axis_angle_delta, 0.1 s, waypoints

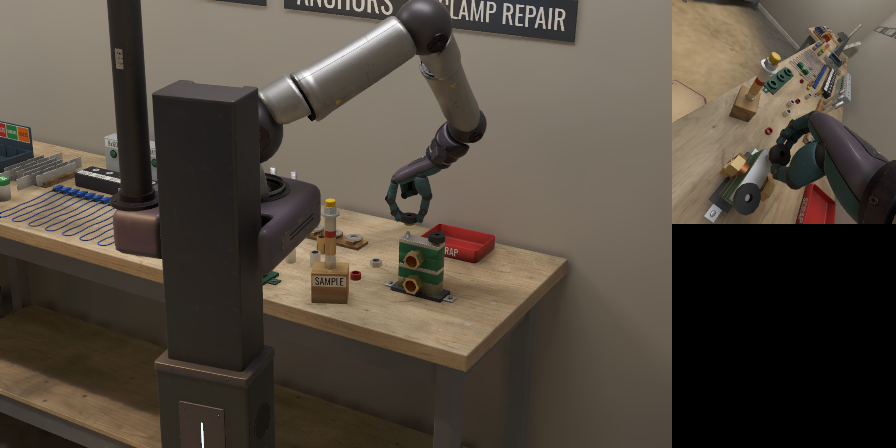R 495 -165 171, 0 0 -100, 4 100 0, 28, tips 15 23 124, 23 66 125, 6 66 125, -10 43 56, -22 42 51. Base. Camera -1503 -717 969, 88 31 -37, 34 -94 0

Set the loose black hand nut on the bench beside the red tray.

position: 0.0 0.0 0.0; gripper: 1.3; thumb: 0.2 1.6 -0.4; index: -0.1 -0.9 -0.2; middle: 0.0 -0.6 -0.2; ring: 0.0 0.0 0.0; little: 0.1 -0.1 0.1
base: 0.0 0.0 0.0
